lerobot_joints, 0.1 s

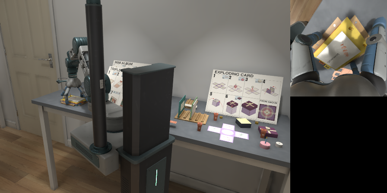R joints 5 5 39 87 0 54 59, 663 -97 27, 0 0 -100, 35 -94 0, 130, tips 0 -75 158, 118 0 143, 0 74 158, -118 0 143. Torso joints 582. Base. Camera -678 553 557, 66 -68 -33, -71 -70 3
{"j1.pos": 5.3, "j2.pos": 5.3, "j3.pos": 38.6, "j4.pos": 87.1, "j5.pos": -0.1, "j6.pos": 54.4, "j7.pos": 59.0, "grip.pos": 81, "thumb_x.pos": 0.0, "thumb_y.pos": -74.7, "thumb_z.pos": 157.8, "index_x.pos": 118.1, "index_y.pos": 0.0, "index_z.pos": 143.4, "middle_x.pos": 0.0, "middle_y.pos": 74.1, "middle_z.pos": 157.8, "ring_x.pos": -118.1, "ring_y.pos": 0.0, "ring_z.pos": 143.1, "t1.pos": 582.4, "forward.pos": 0.0, "left.pos": 0.0, "turn_left.pos": 0.0}

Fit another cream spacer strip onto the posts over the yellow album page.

{"j1.pos": 5.3, "j2.pos": 5.3, "j3.pos": 38.2, "j4.pos": 87.0, "j5.pos": -0.1, "j6.pos": 54.8, "j7.pos": 59.0, "grip.pos": 82, "thumb_x.pos": 0.0, "thumb_y.pos": -74.8, "thumb_z.pos": 157.7, "index_x.pos": 123.1, "index_y.pos": 0.0, "index_z.pos": 138.4, "middle_x.pos": 0.0, "middle_y.pos": 74.9, "middle_z.pos": 157.6, "ring_x.pos": -123.1, "ring_y.pos": 0.0, "ring_z.pos": 139.1, "t1.pos": 582.5, "forward.pos": 0.0, "left.pos": 0.0, "turn_left.pos": 0.0}
